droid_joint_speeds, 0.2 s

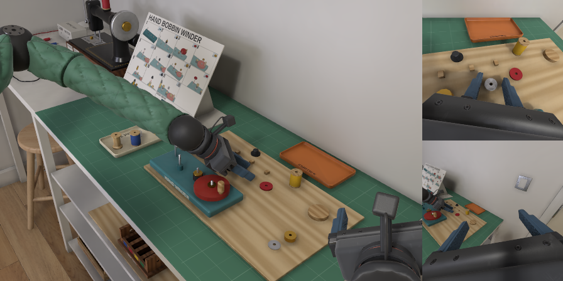R joints 13 56 20 138 -114 60 -10, 627 -396 300, 89 42 -17, 45 -79 43, 110. L joints 100 40 -112 111 -135 38 64, 844 38 25, 63 -43 -64, -57 -82 0, 43. Torso joints 499. Camera 129 -547 716, 59 60 -54, 71 -70 1

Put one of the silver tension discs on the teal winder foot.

[0.00, 0.00, 0.00, 0.00, 0.00, 0.00, 0.00, 0.00, -0.02, 0.01, 0.00, 0.00, -0.02, 0.00, 0.00, 0.61, 0.000]
